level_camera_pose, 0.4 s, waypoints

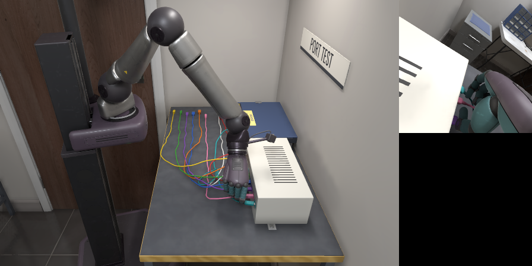R 123 657 680, 5 100 0, -13 0 -99, 10, tips 18 29 107, 18 64 108, 7 44 71, -10 41 64, -22 39 59. Base. Camera 710, -1 52 85, 100 1 0
R531664420505600500487500401010t500500500i500500500m500500500r500500500l500500500 B500500500

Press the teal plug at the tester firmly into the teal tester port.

R519658418503600500502500400007t500502500i500499500m500500502r500500502l500500501
